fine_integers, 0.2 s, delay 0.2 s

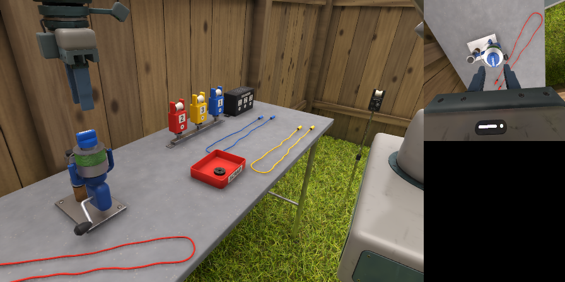R 630 244 1028, 1 -1 -100, -96 28 -1, 36. Camera 185 500 1181, 48 -75 -45, -83 -55 2
62964,24408,102818,-18805,25105,-166,3611

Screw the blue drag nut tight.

59058,22960,107782,-18818,25118,-154,3611
